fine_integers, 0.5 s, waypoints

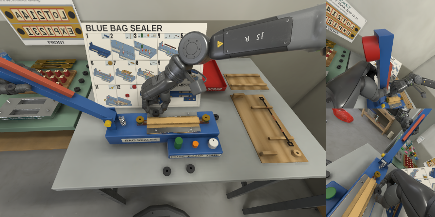R 455 -6 87, -1 -1 -100, -3 100 -1, 9, tips 17 30 124, 15 63 125, 6 45 63, -10 43 56, -22 42 51. L 432 268 243, -3 -98 -17, -100 3 0, 16, tips 15 -25 124, 15 -66 126, 6 -45 62, -10 -43 55, -22 -41 51. Base. Head -4 40. Camera 167 -5 446, 63 -5 -77, -7 -100 1
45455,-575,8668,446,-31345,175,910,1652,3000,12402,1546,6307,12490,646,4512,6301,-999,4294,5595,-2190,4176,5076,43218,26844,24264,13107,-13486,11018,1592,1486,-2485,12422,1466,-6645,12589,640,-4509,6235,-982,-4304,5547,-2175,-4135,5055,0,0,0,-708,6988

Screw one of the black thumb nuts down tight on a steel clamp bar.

45471,-554,8656,-4241,-31109,-44,0,1603,3602,12259,1563,5768,12365,646,4411,6398,-999,4294,5695,-2090,4076,5175,43203,26928,24306,13162,-13516,10911,110,1700,-3984,12105,1679,-5079,12158,640,-4515,6234,-992,-4322,5515,-2101,-4039,5139,33,12,1,-653,6967
